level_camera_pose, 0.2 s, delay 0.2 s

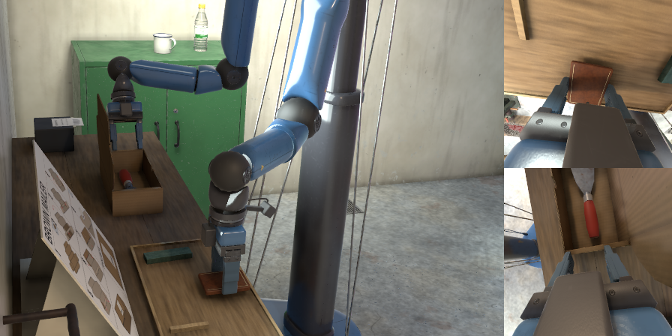R -312 635 1730, 16 86 -48, -95 0 -31, 60. L -14 668 1111, 0 100 0, -31 0 95, 69. Base. Camera 708, 2 37 93, 100 -6 0
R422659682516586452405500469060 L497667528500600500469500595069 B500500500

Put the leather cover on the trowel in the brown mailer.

R422661682516587453405501469060 L496660528500600500469500595059
